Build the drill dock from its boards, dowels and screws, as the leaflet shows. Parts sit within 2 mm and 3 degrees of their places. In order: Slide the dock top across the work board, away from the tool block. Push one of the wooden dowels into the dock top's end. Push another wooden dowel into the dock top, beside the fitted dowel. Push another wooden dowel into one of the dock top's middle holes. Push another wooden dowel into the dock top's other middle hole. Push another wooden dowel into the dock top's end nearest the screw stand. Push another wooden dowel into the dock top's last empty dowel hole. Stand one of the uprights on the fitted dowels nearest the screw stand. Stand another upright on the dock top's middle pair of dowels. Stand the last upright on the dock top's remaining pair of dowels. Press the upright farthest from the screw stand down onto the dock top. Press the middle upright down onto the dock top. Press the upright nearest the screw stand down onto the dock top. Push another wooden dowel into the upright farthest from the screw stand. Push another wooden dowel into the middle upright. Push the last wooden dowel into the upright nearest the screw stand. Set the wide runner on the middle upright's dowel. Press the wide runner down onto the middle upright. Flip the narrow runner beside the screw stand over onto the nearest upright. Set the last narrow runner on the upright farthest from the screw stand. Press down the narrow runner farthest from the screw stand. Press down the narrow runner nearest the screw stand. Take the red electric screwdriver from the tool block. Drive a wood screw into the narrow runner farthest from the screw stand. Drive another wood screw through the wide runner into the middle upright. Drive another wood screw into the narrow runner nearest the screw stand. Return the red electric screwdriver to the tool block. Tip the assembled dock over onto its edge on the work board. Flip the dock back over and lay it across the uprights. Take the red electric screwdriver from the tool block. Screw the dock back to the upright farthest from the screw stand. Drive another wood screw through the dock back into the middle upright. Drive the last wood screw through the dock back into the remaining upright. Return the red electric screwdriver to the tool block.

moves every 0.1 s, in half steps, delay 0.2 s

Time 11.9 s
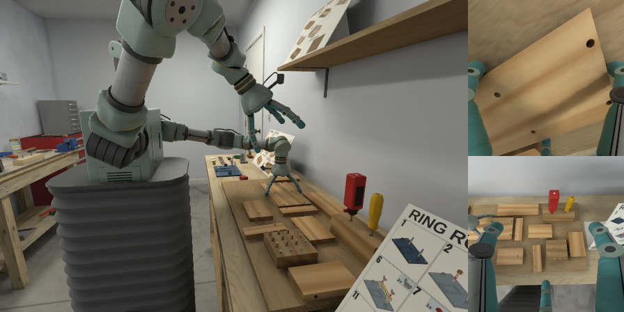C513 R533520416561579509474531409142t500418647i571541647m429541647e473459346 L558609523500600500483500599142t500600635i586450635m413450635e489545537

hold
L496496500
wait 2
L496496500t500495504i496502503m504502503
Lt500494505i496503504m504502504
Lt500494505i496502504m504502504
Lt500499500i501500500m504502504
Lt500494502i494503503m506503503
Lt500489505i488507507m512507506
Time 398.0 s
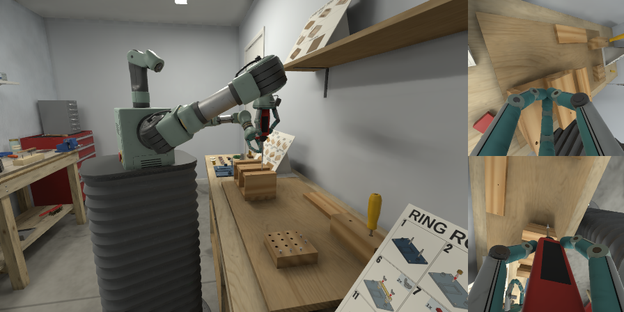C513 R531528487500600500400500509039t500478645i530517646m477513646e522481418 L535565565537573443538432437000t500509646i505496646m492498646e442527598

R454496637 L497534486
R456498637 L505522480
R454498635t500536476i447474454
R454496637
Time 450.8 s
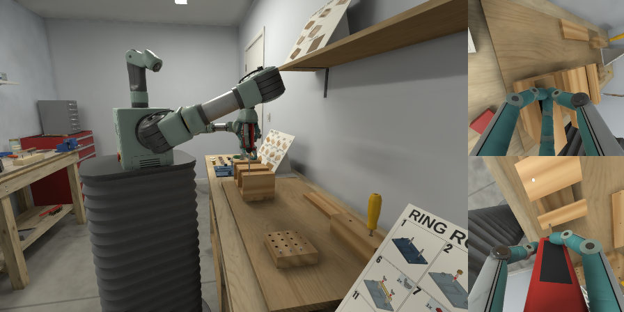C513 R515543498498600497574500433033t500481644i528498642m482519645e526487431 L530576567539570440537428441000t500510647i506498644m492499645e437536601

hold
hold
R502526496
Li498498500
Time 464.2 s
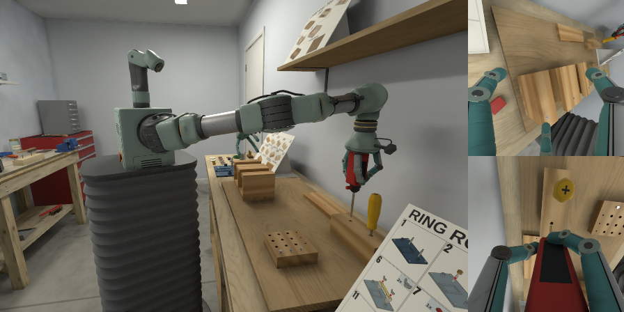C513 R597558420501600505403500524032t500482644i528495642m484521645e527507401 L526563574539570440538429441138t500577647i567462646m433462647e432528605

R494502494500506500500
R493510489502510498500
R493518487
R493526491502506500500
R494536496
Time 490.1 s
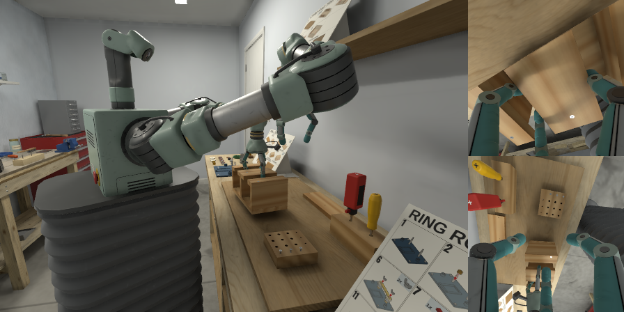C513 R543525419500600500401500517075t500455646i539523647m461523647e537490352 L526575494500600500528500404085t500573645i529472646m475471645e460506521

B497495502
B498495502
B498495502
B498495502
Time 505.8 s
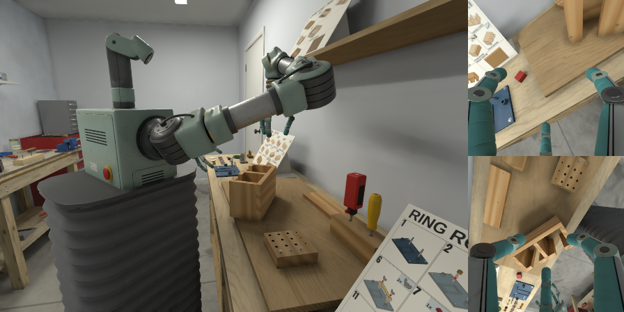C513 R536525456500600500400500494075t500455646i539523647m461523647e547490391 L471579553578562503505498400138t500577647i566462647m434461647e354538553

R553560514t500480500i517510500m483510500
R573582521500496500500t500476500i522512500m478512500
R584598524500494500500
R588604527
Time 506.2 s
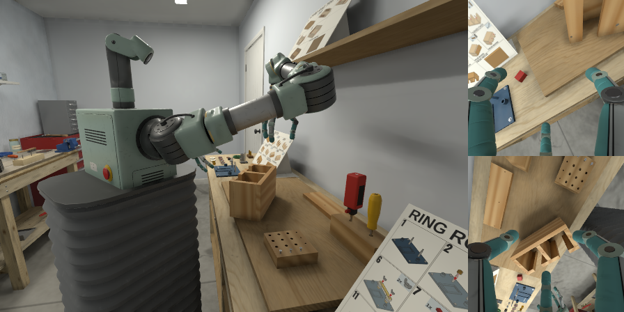C513 R541531458500600500400500493105t500439647i552530647m448530647e547492391 L471579553579562503505498400138t500577647i566462647m434461647e354538553

R588606527502494500500
R588604528502494498500
R588604528
R588604528500494498500
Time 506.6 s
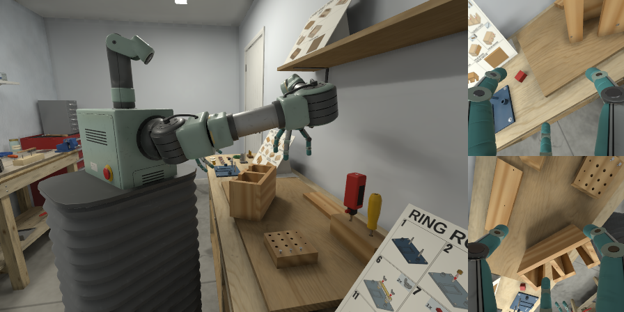C513 R556548462499600499400499490132t500426647i564537647m436537647e550501393 L471579553578562503505498400138t500577647i566462647m434461647e354538553

R590606529
R590606529500494498500
R590604529502494498500
R588604528502494498500
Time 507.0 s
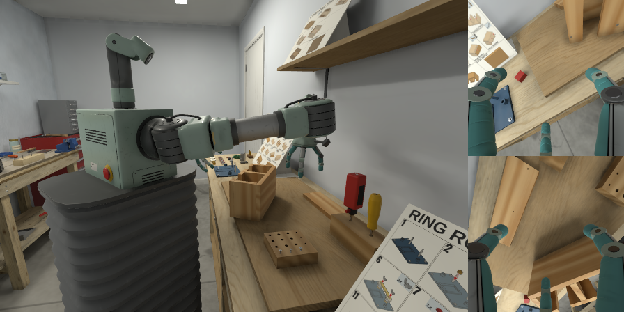C513 R570565467499600499401499487132t500426646i564537647m436537647e552509398 L471579553578562503505498400138t500577647i566462647m434461647e354538553

R588604528
R586600528502496498500
R574586525502496498500
R557566520500496498500
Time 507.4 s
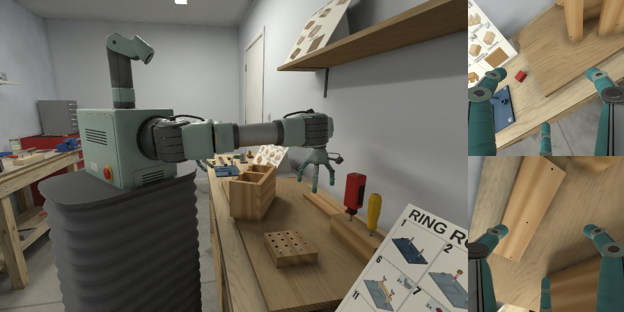C513 R585583472499600499401499484132t500426646i564537647m436537647e552518408 L471579553578562503505498400138t500577647i566462647m434461647e354538553

R533540512
hold
hold
hold
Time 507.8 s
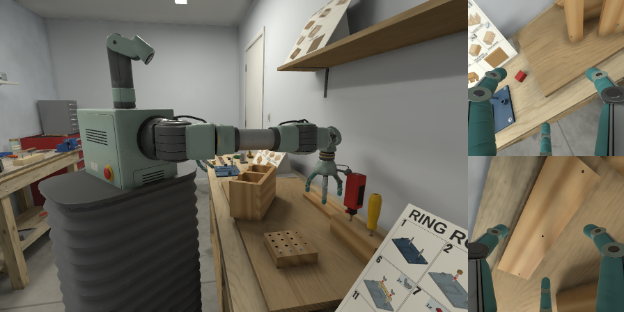C513 R595594475499600499402499482132t500426646i564537647m436537647e550526420 L471579553578562503505498400138t500577647i566462647m434461647e354538553

hold
hold
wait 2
R498496496
hold
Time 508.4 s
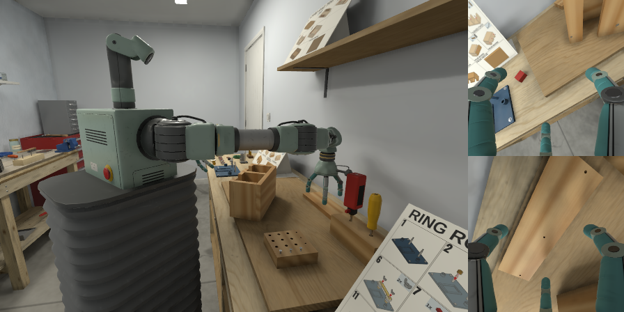C513 R595594475500600499402500482132t500426646i564537647m436537647e550526421 L471579553579562503505498400138t500577647i566462647m434461647e354538553

hold
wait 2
R500518494
R503538492502500500500
R503552492
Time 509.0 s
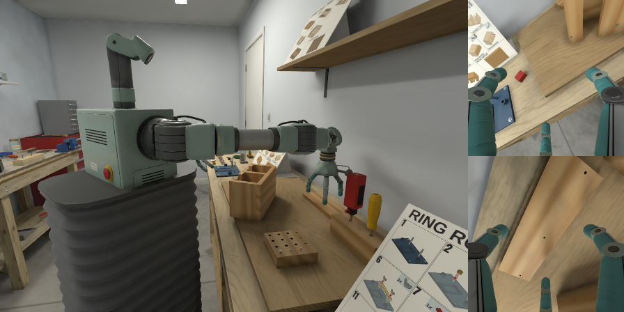C513 R595594474500600500402500482132t500426646i564537647m436537647e550526420 L471579553579562503505498400138t500577647i566462647m434461647e354538553

R500552494
R498544496
R496538496
R496524498
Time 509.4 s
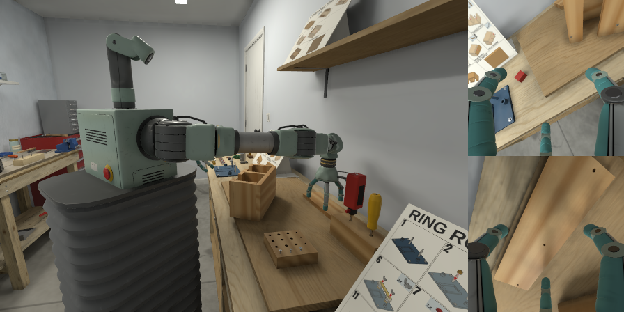C513 R596601474499600500402499482132t500426646i564537647m436537647e550530421 L471579553579562503505498400138t500577647i566462647m434461647e354538553

hold
hold
hold
hold
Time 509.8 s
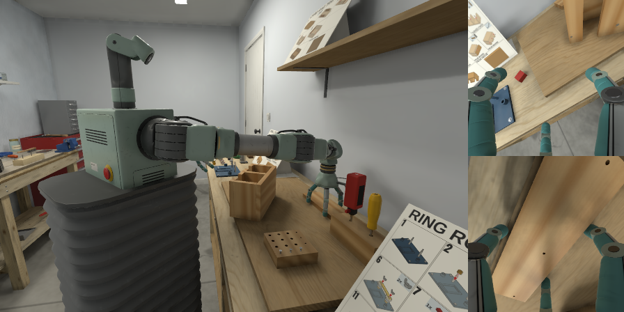C513 R596606474500600500402500482132t500426646i564537647m436537647e549533422 L471579553579562503505498400138t500577647i566462647m434461647e354538553

Rt500506500i496498500m504498500
hold
Ri496498500m504498500
Rt500502500i496498500m504498500
hold
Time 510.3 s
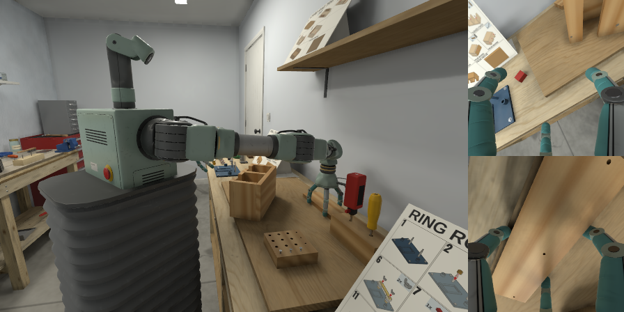C513 R596606474500600500402500482123t500431646i560535647m440535647e549534422 L471579553579562503505498400138t500577647i566462647m434461647e354538553

Rt500502500i496498500m504498500
Rt500497500i496497500m499500500
hold
Rt500498500i496497500
Ri496497500
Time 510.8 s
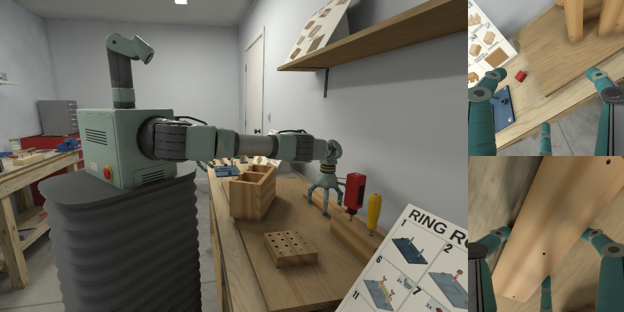C513 R596606474500600500402500482118t500431646i557534647m443534647e549534422 L471579553579562503505498400138t500577647i566462647m434461647e354538553

Rt500502500i500499500
Rt500510501i492494501m509495501
Rt500518501i482489500m519489501
Rt500522501i475484499m525485500
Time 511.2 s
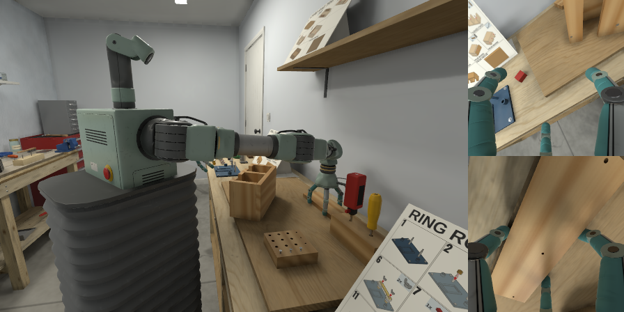C513 R596606474500600500402500482118t500430646i554532646m441534647e549534422 L471579553579562503505498400138t500577647i566462647m434461647e354538553

R494486498t500522501i480484499m518487500
R494464496t500527499i485482497m513485498
R486440495t500526499i491482497m507485498
R477424492t500526500i493480497m505484498
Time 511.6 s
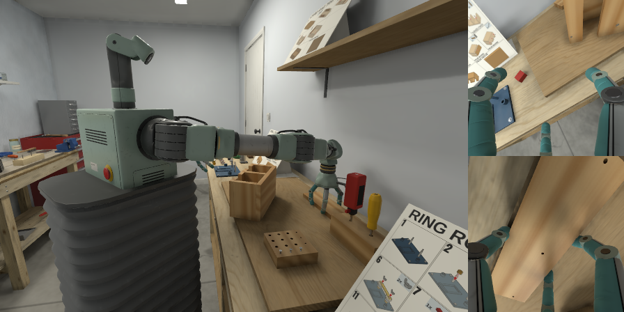C513 R596606474499600500402500482097t500432647i539530647m458530648e549533422 L471579553579562503505498400138t500577647i566462647m434461647e354538553

R457410487i494479497m505483498
R435400479i494478497m504482498
R418390474
R410384471i496478498m502482499
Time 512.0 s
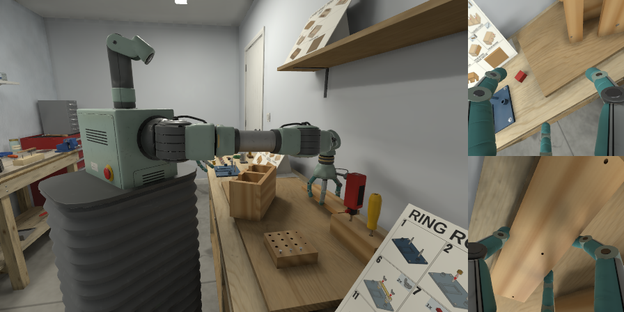C513 R592595473500600500402500482097t500432646i539530647m458530647e551527416 L471579553579562503505498400138t500577647i566462647m434461647e354538553

R406382471500500500500
R406382471i486486497m513487498
R406382471
R406382471
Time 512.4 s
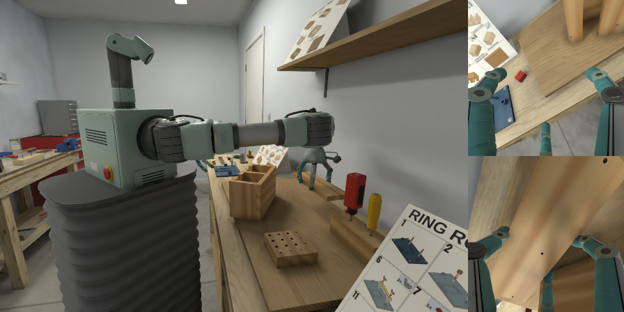C513 R579577469501600501402501482097t500431646i539529647m458529647e553517403 L471579553579562503505498400138t500577647i566462647m434461647e354538553

R406380471i489483497m510486498
R406380473
R406380471i491482497m508485498
R406382473
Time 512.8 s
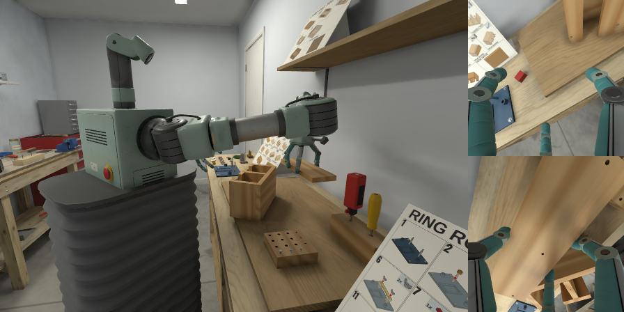C513 R564559464501600501402501482093t500432646i536531646m462530647e552508395 L471579553579562503505498400138t500577647i566462647m434461647e354538553

R406382473
R406382473i492481498
R414390474498500500500
R427408479m507484499
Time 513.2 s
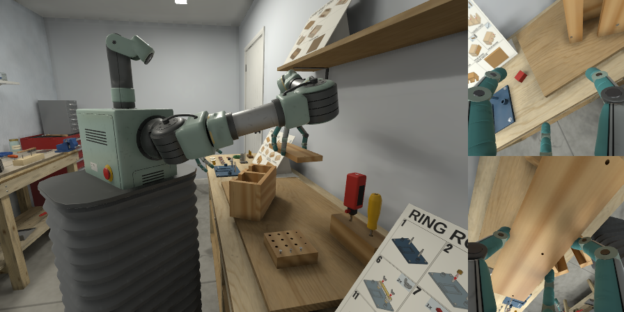C513 R549540460500600501402501483093t500432646i536531646m462530647e550499392 L471579553579562503505498400138t500577647i566462647m434461647e354538553

R449436484
R471462490
Rt500525500i492480497m507483498
hold
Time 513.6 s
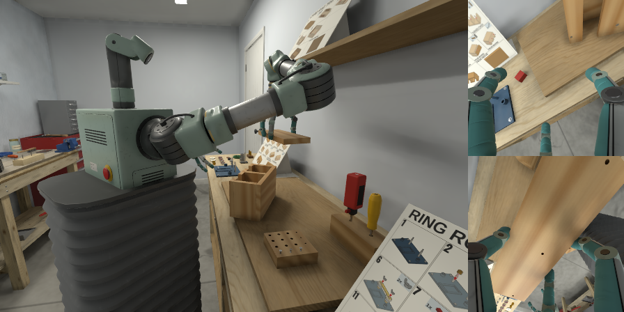C513 R538527457501600500402501483093t500432646i536530647m462530647e547491391 L471579553579562503505498400138t500577647i566462647m434461647e354538553

hold
Ri493480498m506484499
B500500499
B498496489
B493490472
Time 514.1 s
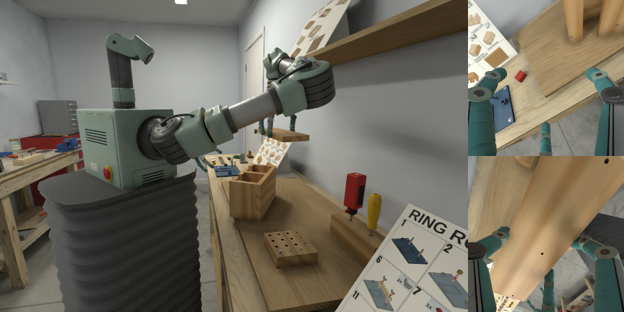C513 R538526457500600500402500482093t500431645i536530647m462529647e546489391 L471579553578562503505498400138t500577647i566462647m434461647e354538553

B489485455
Ri493480497m505483498 B487482446
B488482448
B491486461
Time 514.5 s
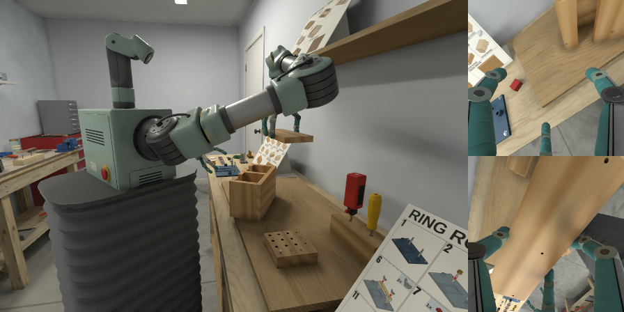C513 R540526446501600499401501489093t500431645i537529647m462529647e545489378 L480580546579562497498498400138t500577647i566462647m434461647e364538553

R495496508 B496493480
hold
Ri494480498m504484499
hold
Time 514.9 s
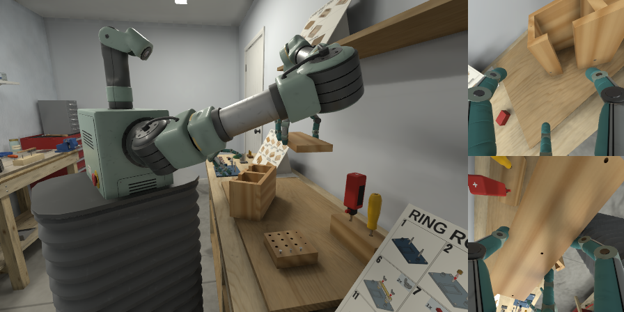C513 R545526421500600501400500501093t500431645i537529647m462529647e541490357 L497578528578562489486499401138t500577647i566462647m434461647e381538551

hold
hold
Ri495480497m503483498
hold
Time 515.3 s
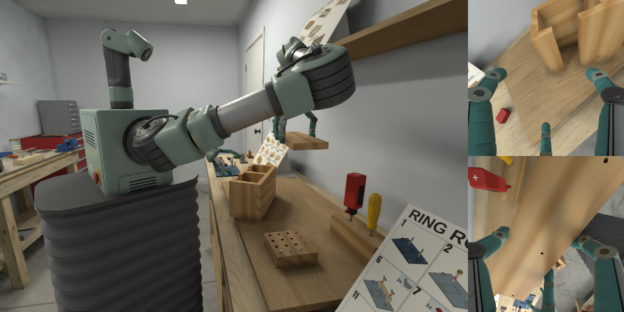C513 R544526425500600499400500500093t500431645i537529647m462529648e541489358 L496580531578562488487498401138t500577647i566462647m434461647e381538551

hold
hold
hold
hold
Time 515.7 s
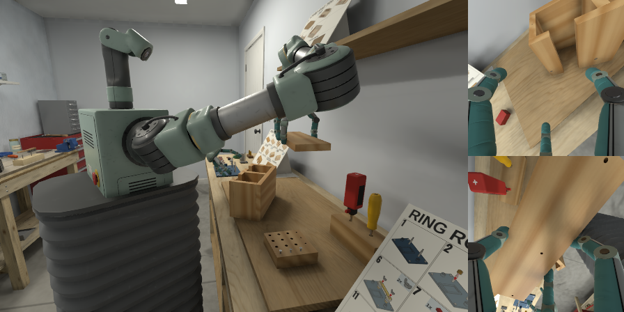C513 R544526423500600500400500501093t500430645i537528647m462528647e541490357 L496579530578562489486499401138t500577647i566462647m434461647e381538551

Ri496480498m502484499
R496496498 L498494496t500497500i498501500m502502500
R491494513503502512500 L495480490490496499500t500493502i491505503m509506503
R482492533506504529500 L491460481476490500500t500499500i499501500m502501500
